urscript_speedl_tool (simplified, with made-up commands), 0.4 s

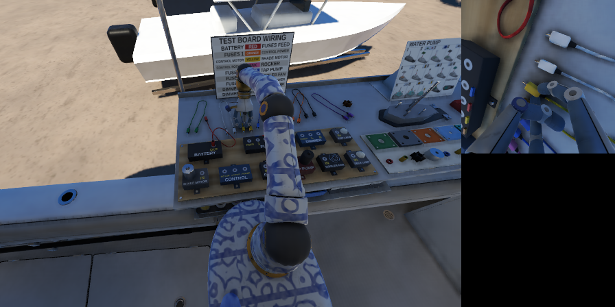R 65 629 610, 1 94 -34, -6 34 94, 19, tips 0 29 102, 12 1 143, -12 1 143. Base. Head -8 55. Camera 648, 0 82 58, 100 0 0

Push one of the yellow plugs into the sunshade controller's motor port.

speedl(in_tool([0.001, -0.012, -0.011, -0.04, 0.01, 0.03]), a=5)
rq_move(247)
set_thumb([0.000, 0.000, 0.000])
set_index([0.002, 0.005, 0.001])
set_middle([0.001, 0.003, 0.001])
set_base([0.000, 0.000, 0.000])
set_head([0.00, 0.00])
